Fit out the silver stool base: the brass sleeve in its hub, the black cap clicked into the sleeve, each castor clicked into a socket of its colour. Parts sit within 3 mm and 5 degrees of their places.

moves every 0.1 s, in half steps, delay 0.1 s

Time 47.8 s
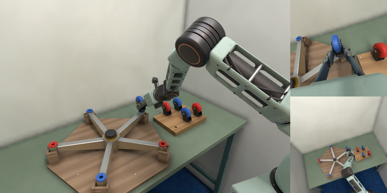C527 R503627479457565563582500557033e536522371

R504504497500500500500
R504500497
R502498496
hold
hold
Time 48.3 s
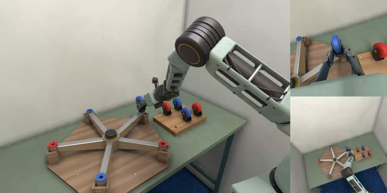C527 R503627479457565563582500557033e536522370

R502498498500500502524
hold
hold
hold
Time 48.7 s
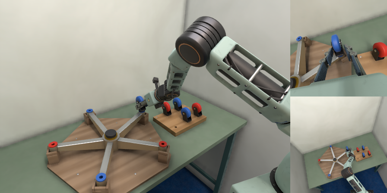C527 R503626479457565563583500556052e536522370

hold
hold
R502498496
R510488487
R523474475
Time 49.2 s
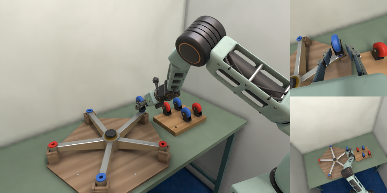C527 R504626478457565562582500557058e536521370

R543464463502504500500
R560462457502508500500
R576470457502510500500
R591482465502514500500e503476464
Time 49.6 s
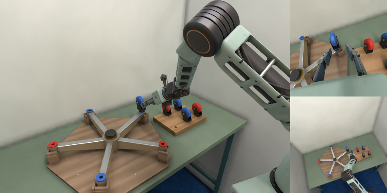C527 R514618470459564565585500553058e538513363

R600498477504514502500e496494481
R601510487504510502500e495508505
R603522495504506501500e496518528
R599528499504502501500e498528548
